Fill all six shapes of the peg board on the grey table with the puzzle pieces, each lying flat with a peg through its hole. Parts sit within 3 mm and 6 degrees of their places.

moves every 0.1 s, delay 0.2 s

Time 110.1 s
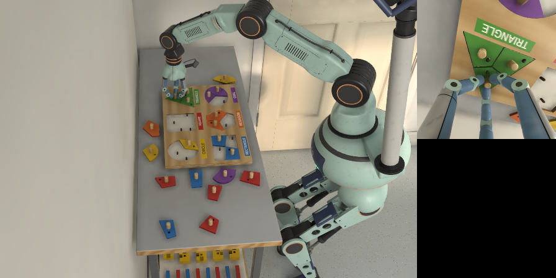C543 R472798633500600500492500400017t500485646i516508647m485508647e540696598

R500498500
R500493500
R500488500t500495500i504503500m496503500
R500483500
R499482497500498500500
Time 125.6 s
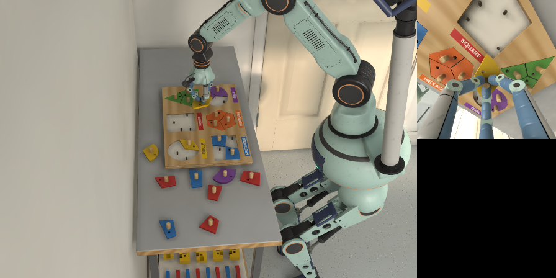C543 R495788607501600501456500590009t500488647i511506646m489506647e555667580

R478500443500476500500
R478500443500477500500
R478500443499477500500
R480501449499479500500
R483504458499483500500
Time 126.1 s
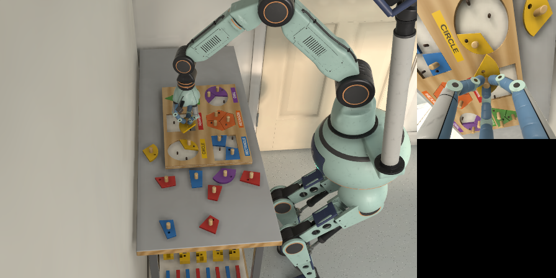C543 R483788575500600501421500562009t500488647i511506646m489506647e549671567

R489509472499488500500
R494513483499493501500
R497512491
R499508498500499500500
R500505501
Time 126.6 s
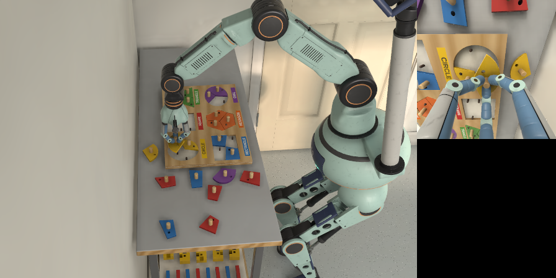C543 R476792558500600500409500541009t500488647i511506646m489506647e545677561

hold
R500500500
hold
hold
R500501500499501500500
R501503500499503500500
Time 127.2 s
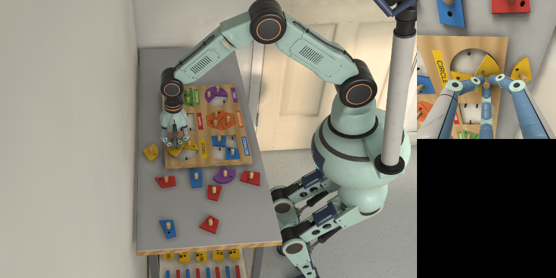C543 R475794558500600500408500540009t500488647i511506646m489506647e544678561

R501505501
R500506500
R500505500
R500504500
R500504500
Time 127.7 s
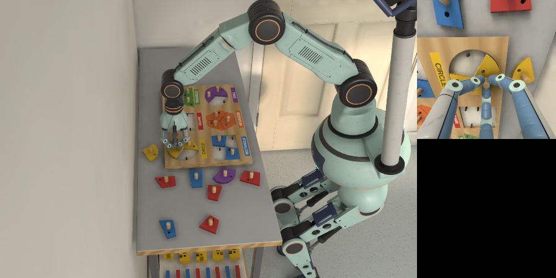C543 R476796558500600499410501543009t500488647i511506646m489506647e543679561

R500504500
R499504500
R499504501
hold
hold
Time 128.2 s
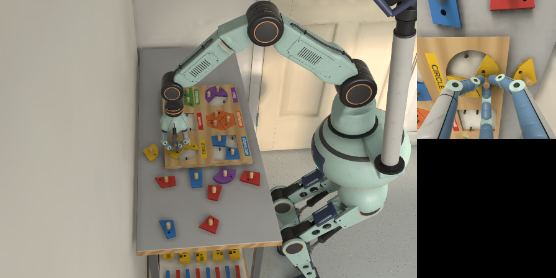C543 R475798558500600499409501543009t500488647i511506646m489506647e542680561

hold
Rt500503498i497499498m503498498
Rt500499500i499500500m501500500
Rt500498500i502501500m498501500
Rt500496500i503502500m496502500
Rt500496500i504502500m496502500
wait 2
Rt500499500
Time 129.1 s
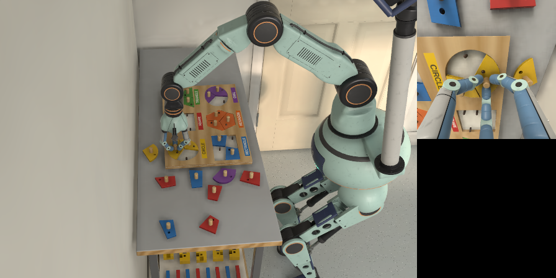C543 R475798558500600499409500543017t500483647i515508647m485508647e542680561

R500498500
R500493500
R500487500t500495500i504503500m496503500
R500482500
R502481498500498500500
R507484495500494500500
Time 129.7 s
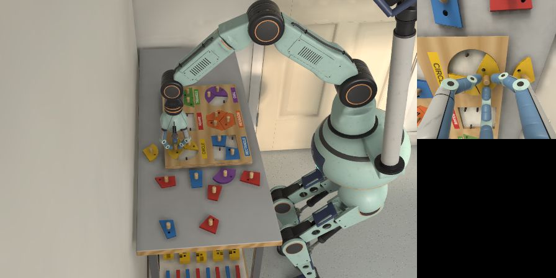C543 R475794558500600499409500543024t500479647i518510647m483510647e544678561

R516489490500485500500
R526496483500476500500
R535499476500467500500
R542500471500460500500
R546500469500457499500
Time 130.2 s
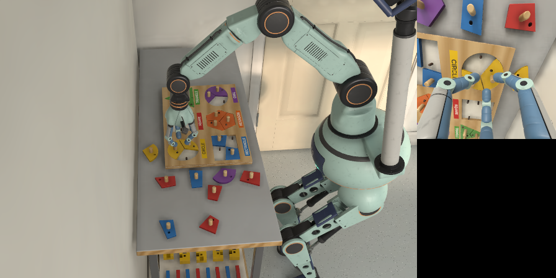C543 R484789553500600499401500516029t500477647i520511647m480511647e552669558

R548500469500455499500
R544499471500458500500
R539499474500463500500
R530500481500472499500
R520500487500482499500
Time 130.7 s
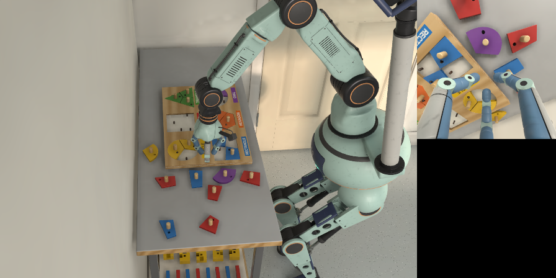C543 R508788536499600500420499440030t500477647i520511647m480511647e564659552

R510500493500491499500
hold
hold
R500501500500500500500
R500500500
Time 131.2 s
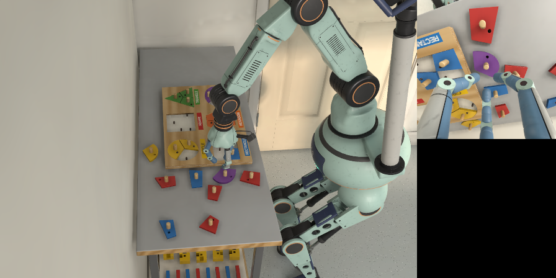C543 R515788531500600500436500423030t500477647i520511647m480511647e566658551

hold
R502504500
R505512500
R507517500
R507518499
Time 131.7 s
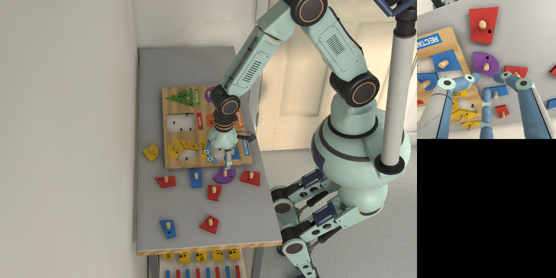C543 R516791531500600500437500423030t500477647i520511647m480511647e565659550

R505517499t500502500i497498499m503498499
R503517500t500505498i493496497m507496497
R501515500t500501499i498499499m502499499
R500510500t500504498i495497498m504497498
R500505500t500502501i499499501m501499501
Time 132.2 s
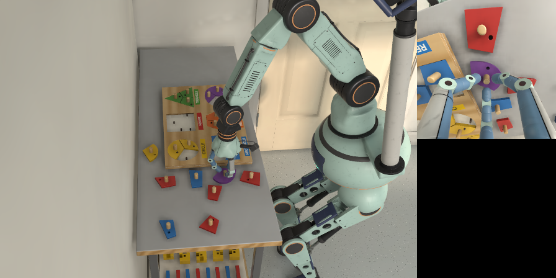C543 R519800530500600500437500423021t500481645i515509645m485509645e560663548

Rm501499502
Rt500502502i499499502m501499502
Rt500504501i497499501m503498501
Rt500505500i496498500m505498500
Rt500506500i495497500m505497500
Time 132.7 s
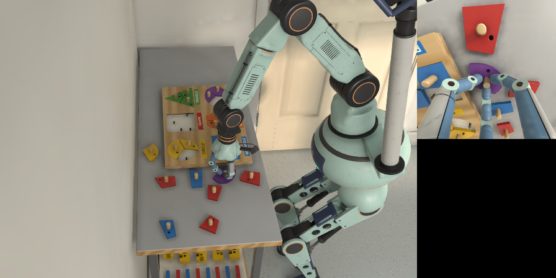C543 R519801530500600500437500423015t500484647i514508647m486507647e559664548

Rt500506500i495497500m505497500
Rt500502499i497498498m504498498
Rt500505496i493496495m508496495
Rm508495494
R500498500
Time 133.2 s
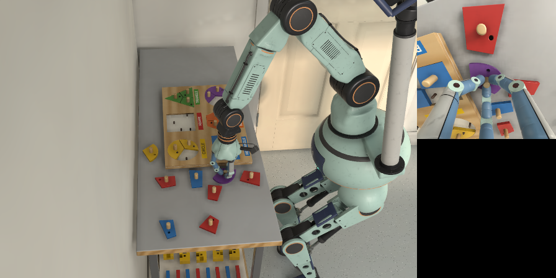C543 R519801530500600500437500423009t500487647i511506647m489506647e560664548

R500493500m507496496
R500487500
R500481500
R500479503
R499479510
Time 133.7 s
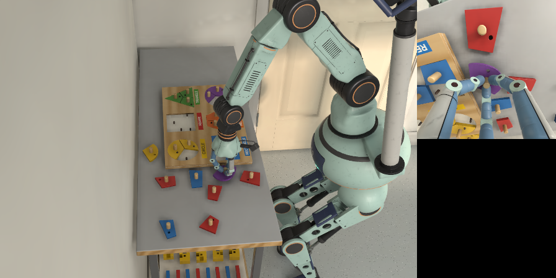C543 R519796530500600500437500423009t500487646i511506646m490506646e563660549

R498483521
R498488535500499499500
R497494548500498499500
R496498559500498500500
R496500565
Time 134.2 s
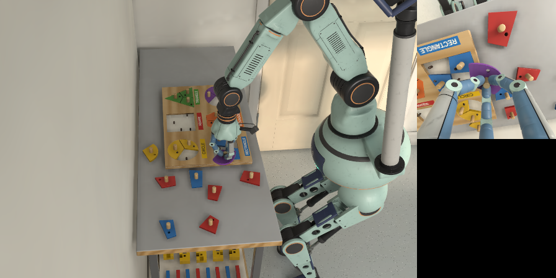C543 R518788545501600499438500422009t500487646i511506646m490506646e568655557

R496500566501498500500
R496500565
R496500566501498500500
R496500567501498500500
R496500567501498500500
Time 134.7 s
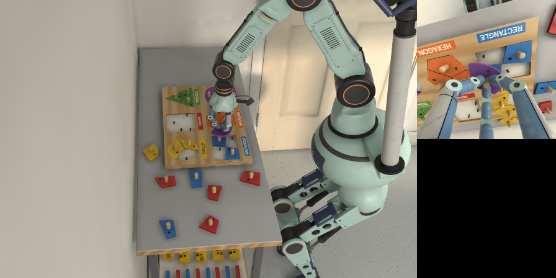C543 R517788580500600499440499420009t500487646i511506646m490506646e568656570

R496500567
R496501565502498500500
R496502561
R496503555501499500500
R497506542501499500500
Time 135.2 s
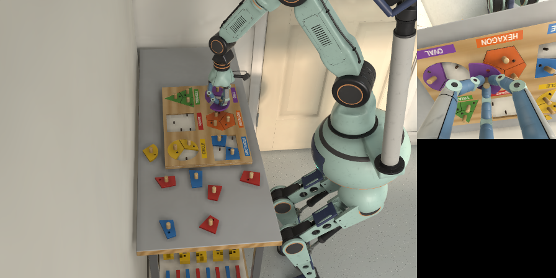C543 R515788615500600499443499418009t500487646i511506646m490506646e564660585

R498511527
R499513514
R499511505
R500507501
hold
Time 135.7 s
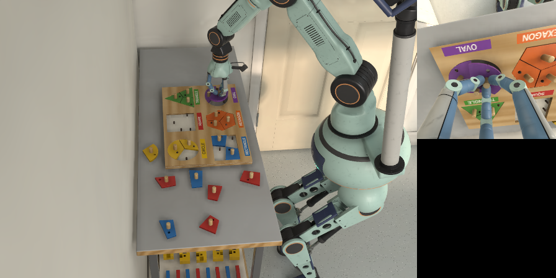C543 R515793629500600500444500417009t500487646i511506646m490506646e561666593

hold
hold
R499502499
R499503498
R500505499
R500507500
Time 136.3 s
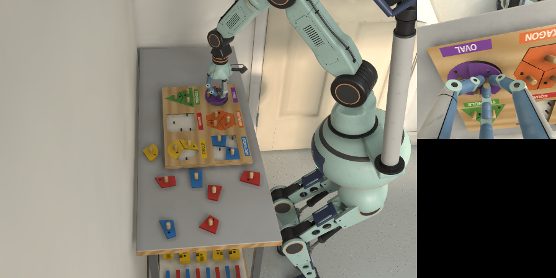C543 R515794629500600500444500417009t500487646i511506646m490506646e560667593

R500506500
R500504500
R500504500
R500504500
R500504500499499500500
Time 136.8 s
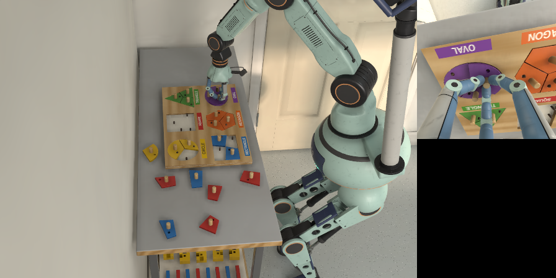C543 R515797629500600500444500417009t500487646i511506646m490506646e559668594

R500504500
R500502500500500500500
hold
hold
Rt500504499i495497498m505497498
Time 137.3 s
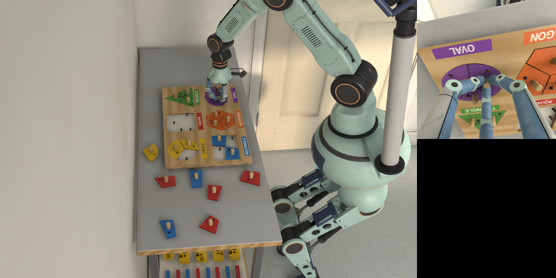C543 R515799629500600499444500417010t500487646i511506646m489506647e558669594

Rt500501499i498499499m502499499
Rt500499500i501501500m499501500
Rt500497500i503502500m497502500
R500501500t500496500i503502500m497502500
hold
Ri502501500m497501500
Rm498501500
R500499500
R500495500
R500490500t500495500i505503500m496503500
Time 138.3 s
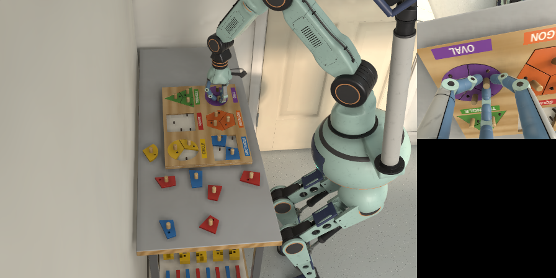C543 R515799628500600499444500417019t500483646i515508646m485508647e558669594

R500484500
R500480499500501500500t500496500
R502481494500504500500m498501500
R504487488500509500500
R508493476500518500500
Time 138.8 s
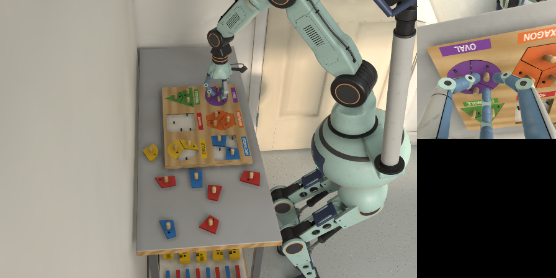C543 R515791628500600500443500418029t500478646i520511646m481511647e562664591

R511498464500527500500
R514500453500535500500
R517500445499540500500
R518500443499542500500
R519500443499543500500
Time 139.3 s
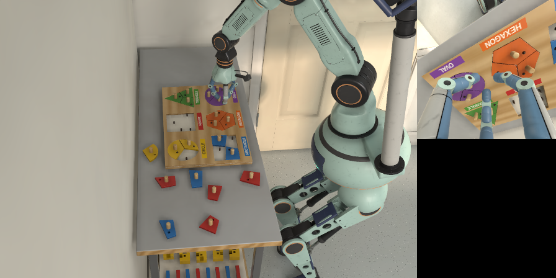C543 R520789610500600500412500453030t500478646i520511646m480511647e568657580

R518500443499543500500
R518500444499543500500
R518500444498543500500
R518500442498543500500
R518500443499542499500
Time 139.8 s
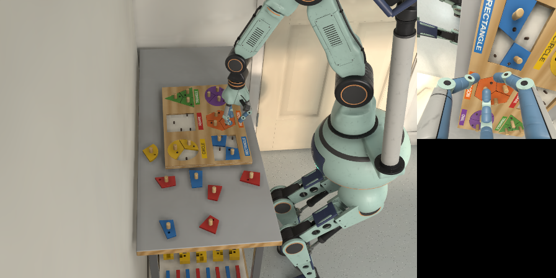C543 R529789578499600501405499532030t500478646i520511646m480511647e575651567

R518500442499543499500
R518500443499543500500
R517500444498542500500
R516501450498537500500
R513501457499532500500
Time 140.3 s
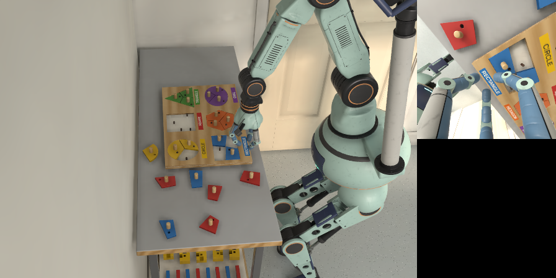C543 R539788547499600501457499590030t500478646i520511646m480511647e579649557

R509500470499522500500
R505500481499514500500
R502500492499507499500
hold
hold
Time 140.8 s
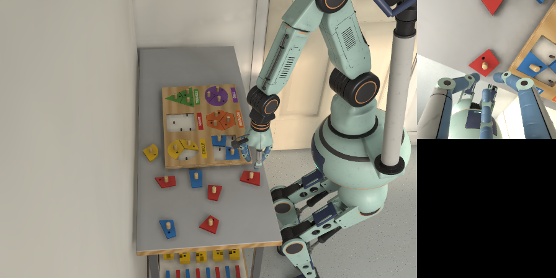C543 R544789530499600500500500600030t500477646i520511646m480511647e580650552

R497508499
R494515497
R493517496
R494517497t500504500i496498500m504498500
R496517498t500503499i496498498m505497498
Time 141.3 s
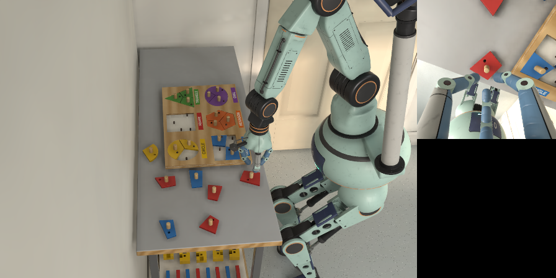C543 R542793529500600500501500600030t500477646i520511646m480511647e574653550

R499516499499500500500t500503500i497498500m503498500
R500512500t500502499i497498499m503498499
R500507500t500503501i498499501m502499501
R500503500t500503501i497499501m503498501
Rt500503501i497499501m503498501
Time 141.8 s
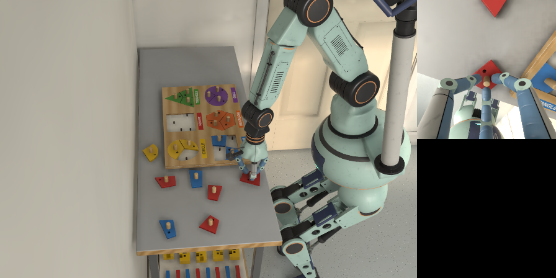C543 R541801528500600499501501600020t500482646i516509646m485509646e568658547

Rt500505500i496498500m505497500
Rt500506500i495497500m505497500
Rt500506500m505497500
Rt500502499i498499499m503499498
Rt500505497i494496496m507496495
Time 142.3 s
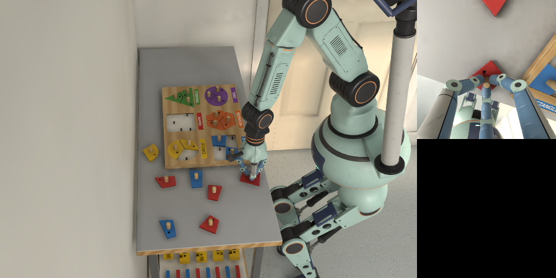C543 R541801528500600499501501600010t500487647i512507647m489506648e568658547

Rt500506496i492495495m508495494
R500496500i493496496m508495496
R500491500t500505497m507496496
R500484500
R500479501500499500500
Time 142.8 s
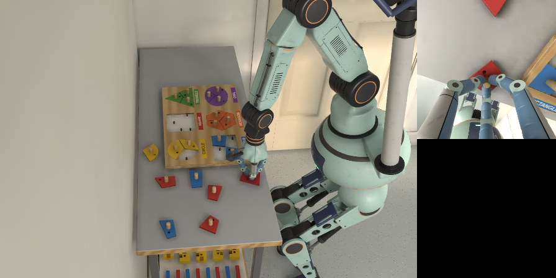C543 R541800528500600499501501600008t500488647i511507647m490506647e569656547

R498478503500495500500
R495481507500490500500
R489486513500482500500
R483491519500473500500
R478495525501464500500
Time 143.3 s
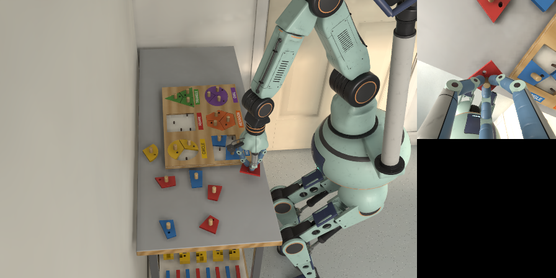C543 R539790531500600499489501599008t500488646i511507646m490505646e577651552

R477499529501460500500
R476500530500457500500
R475500530500456500500
R475500531501456500500
R475500531501456500500
